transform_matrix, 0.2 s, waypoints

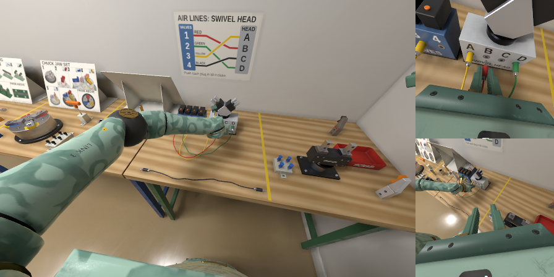R 431 -331 1336, 59 49 -64, 64 -77 0, 26. L 678 35 950, 73 -4 -68, -5 -100 0, 13. Base. Camera 128 11 1435, 70 10 -71, 14 -99 0
right matrix: 0.493 0.644 0.585 0.431 0.415 -0.765 0.492 -0.331 0.765 0.000 -0.645 1.336; gripper: 0.026
left matrix: 0.682 -0.052 0.729 0.678 -0.035 -0.999 -0.038 0.035 0.730 0.001 -0.683 0.950; gripper: 0.013
base: 0.000 0.000 0.000

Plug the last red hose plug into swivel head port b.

right matrix: 0.493 0.644 0.585 0.431 0.415 -0.765 0.492 -0.330 0.765 0.000 -0.644 1.336
left matrix: 0.680 -0.053 0.732 0.683 -0.035 -0.999 -0.040 0.034 0.733 0.001 -0.680 0.950; gripper: 0.000
